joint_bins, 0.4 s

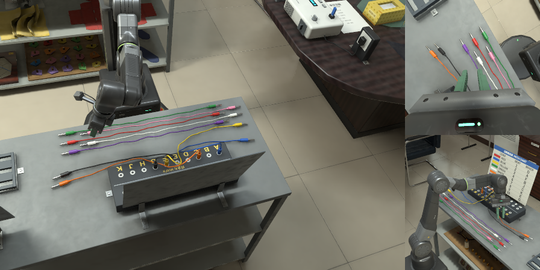R joints 11 27 68 -18 90 -74, 514 -223 137, -15 -29 -95, -89 45 1, 23. Torso joints 227. Base. Camera 1375 -250 1232, -54 29 -79, 33 94 12

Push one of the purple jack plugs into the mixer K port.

134 127 156 82 92 101 53 128 128 128 128
